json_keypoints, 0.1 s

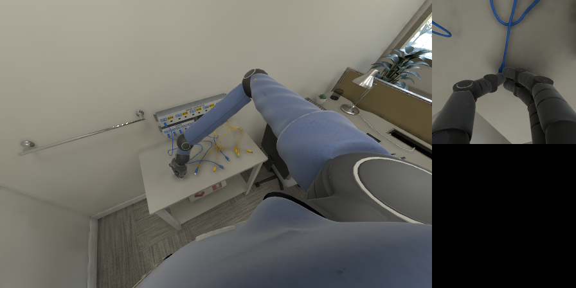R 671 -12 29, 30 23 -92, -81 -45 -38, 0, tips 0 -8 173, 15 6 173, -15 9 175. Base. Head -27 51. Camera 125 -40 922, 56 -28 -78, -45 -89 0
{"arm": {"points": [634.0, -40.3, 140.2, 678.6, -8.0, 33.1, 662.4, -16.9, 25.5], "thumb": [0.0, -8.5, 172.5], "index": [15.2, 5.8, 173.2], "middle": [-15.2, 9.4, 175.0]}, "base": [0.0, 0.0, 0.000], "head": [-0.470, 0.889]}

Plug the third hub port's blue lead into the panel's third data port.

{"arm": {"points": [645.8, -35.5, 137.8, 688.1, -2.7, 29.1, 660.8, -17.6, 18.9], "thumb": [0.0, -19.5, 177.5], "index": [15.2, 17.8, 179.2], "middle": [-15.2, 16.4, 177.9]}, "base": [0.0, -0.1, 0.000]}
